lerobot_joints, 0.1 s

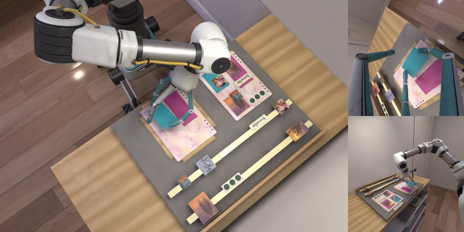R joints 152 17 -122 98 -76 104 144, 578 -156 82, 13 -63 -76, -14 75 -65, 80, tips 0 -43 199, 43 21 199, -43 22 200. Torso joints 112. Base. Camera 860 -271 997, -27 16 -95, 52 85 0
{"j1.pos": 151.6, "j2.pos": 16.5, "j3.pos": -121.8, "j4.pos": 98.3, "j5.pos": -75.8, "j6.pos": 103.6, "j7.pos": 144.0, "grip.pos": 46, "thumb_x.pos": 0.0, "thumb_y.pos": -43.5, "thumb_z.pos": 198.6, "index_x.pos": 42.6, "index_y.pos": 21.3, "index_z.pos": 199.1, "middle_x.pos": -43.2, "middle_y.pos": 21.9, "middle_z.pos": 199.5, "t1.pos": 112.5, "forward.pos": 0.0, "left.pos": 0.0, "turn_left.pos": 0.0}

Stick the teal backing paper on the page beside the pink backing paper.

{"j1.pos": 150.2, "j2.pos": 17.0, "j3.pos": -123.2, "j4.pos": 98.7, "j5.pos": -74.3, "j6.pos": 103.7, "j7.pos": 149.1, "grip.pos": 37, "thumb_x.pos": 0.0, "thumb_y.pos": -43.6, "thumb_z.pos": 199.1, "index_x.pos": 36.0, "index_y.pos": 20.7, "index_z.pos": 199.0, "middle_x.pos": -36.3, "middle_y.pos": 21.3, "middle_z.pos": 199.4, "t1.pos": 112.8, "forward.pos": 0.1, "left.pos": -0.1, "turn_left.pos": 0.0}
